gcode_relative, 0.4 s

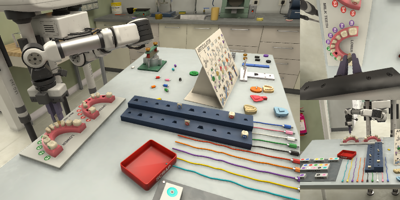R 364 -342 126, 1 1 -100, 96 27 2, 13. Base. Camera 904 -759 531, -34 79 -52, 93 37 -5

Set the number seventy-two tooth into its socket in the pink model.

G91 G1 X-47.8 Y-19.6 Z-19.2 A-0.2 B-0.2 C13.6 S0.0
